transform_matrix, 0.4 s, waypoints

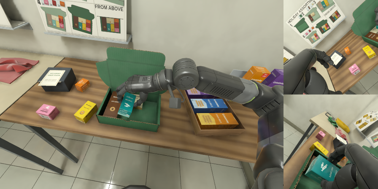R 431 -110 114, 18 30 -94, 47 81 35, 41, tips 16 19 125, 24 75 125, 7 75 125, -10 43 56, -22 41 51. L 420 335 324, 16 -13 -98, -75 63 -21, 64, tips 15 -7 124, 24 -87 126, 7 -87 126, -10 -40 66, -21 -39 60. Base. Head -22 39. Camera 151 -31 467, 62 -29 -73, -36 -93 6
right matrix: -0.865 0.470 0.176 0.431 0.502 0.812 0.298 -0.110 -0.002 0.346 -0.938 0.114; gripper: 0.041; thumb: 0.016 0.019 0.125; index: 0.024 0.075 0.125; middle: 0.007 0.075 0.125; ring: -0.010 0.043 0.056; little: -0.022 0.041 0.051
left matrix: -0.641 -0.751 0.158 0.420 -0.768 0.627 -0.134 0.335 0.002 -0.207 -0.978 0.324; gripper: 0.064; thumb: 0.015 -0.007 0.124; index: 0.024 -0.087 0.126; middle: 0.007 -0.087 0.126; ring: -0.010 -0.040 0.066; little: -0.021 -0.039 0.060
base: 0.000 0.000 0.000
head: -0.378 0.675

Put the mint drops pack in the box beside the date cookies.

right matrix: -0.874 0.457 0.167 0.432 0.486 0.823 0.293 -0.109 -0.003 0.337 -0.941 0.092; gripper: 0.026; thumb: 0.016 0.033 0.122; index: 0.023 0.069 0.124; middle: 0.006 0.068 0.123; little: -0.021 0.041 0.051
left matrix: -0.641 -0.751 0.158 0.420 -0.768 0.627 -0.134 0.335 0.001 -0.207 -0.978 0.324; gripper: 0.065; thumb: 0.015 -0.008 0.124
